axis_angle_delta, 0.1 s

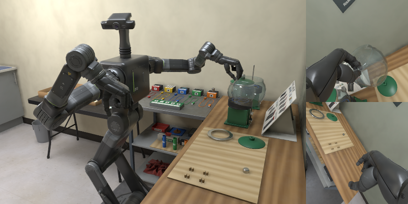R 262 -508 404, 0 0 -100, 88 48 0, 36, tips 15 12 125, 15 81 126, 6 44 74, -10 41 66, -21 39 60. L 559 198 383, 37 0 -93, -93 -1 -37, 0, tips 14 -41 123, 24 -52 125, 6 -54 125, -10 -43 56, -22 -42 51. Base. Camera 703 -1170 718, -40 85 -33, 91 42 -2

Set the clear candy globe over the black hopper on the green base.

right position: 0.0 0.0 0.0; gripper: 3.6; thumb: 0.1 -0.1 0.0; middle: 0.0 0.0 0.0; ring: 0.0 0.0 0.0; little: 0.0 0.0 0.0
left position: 0.1 3.7 3.4; rotation: 0.05 -0.10 0.99 4.5; thumb: 1.0 -3.7 -2.2; index: -0.6 2.1 -1.2; middle: -0.2 2.2 -1.5; ring: 0.0 0.0 0.0; little: 0.0 0.0 0.0
base: 0.0 0.0 0.0
